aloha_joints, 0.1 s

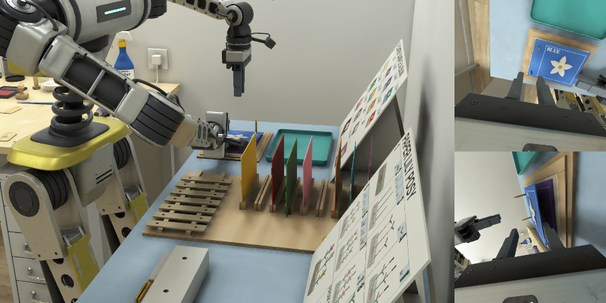R joints 57 -12 -117 75 60 7 -89, 206 309 51, -20 93 -30, 6 -29 -95, 50. L joints 88 123 -105 131 -100 77 -159, 183 458 125, -1 0 -100, 20 -98 0, 28. Torso joints 459. Base. Camera 853 -1041 585, -40 84 -36, 91 42 -1
[1.533, 2.143, -1.834, 2.283, -1.749, 1.340, -2.778, 0.25, 0.990, -0.213, -2.047, 1.317, 1.042, 0.116, -1.552, 0.45, 0.459, 0.000, 0.000, 0.000]

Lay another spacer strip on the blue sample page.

[1.533, 2.144, -1.834, 2.284, -1.749, 1.340, -2.777, 0.25, 0.972, -0.116, -2.003, 1.421, 1.016, 0.074, -1.592, 0.45, 0.459, 0.000, 0.000, 0.000]
